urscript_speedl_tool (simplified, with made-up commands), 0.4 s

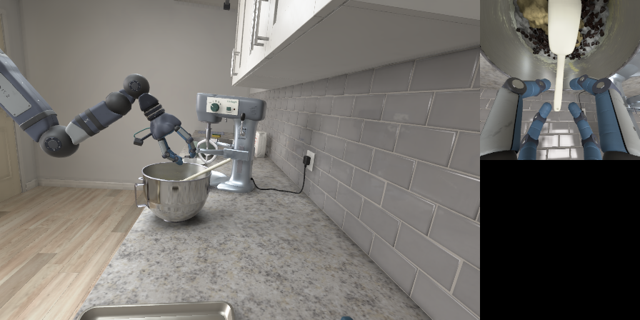R -165 181 779, 56 81 15, 36 -41 84, 47, tips 0 -31 146, 32 0 146, 0 32 147, -32 0 147. Base. Camera 396, 2 22 97, 100 -9 0

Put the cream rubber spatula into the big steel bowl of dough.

speedl(in_tool([-0.012, 0.013, -0.157, -0.45, -0.43, 0.01]), a=5)
rq_move(174)
set_thumb([0.000, -0.003, 0.000])
set_index([0.000, 0.000, 0.000])
set_middle([0.000, 0.000, 0.000])
set_ring([0.000, 0.000, 0.000])
set_base([0.000, 0.000, 0.000])
